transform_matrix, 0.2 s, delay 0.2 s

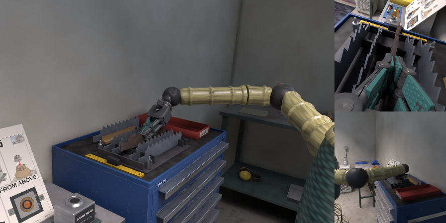R 750 -311 1023, 10 82 -57, 99 -13 -1, 3. Base. Camera 263 624 1398, 38 -89 -25, -91 -41 7
matrix: 0.085 0.991 0.102 0.750 0.561 -0.132 0.817 -0.311 0.823 -0.013 -0.567 1.023; gripper: 0.003
base: 0.000 0.000 0.000

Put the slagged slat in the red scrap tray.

matrix: 0.078 0.992 0.101 0.753 0.545 -0.127 0.829 -0.281 0.835 -0.009 -0.550 1.062; gripper: 0.000
base: 0.000 0.000 -0.002
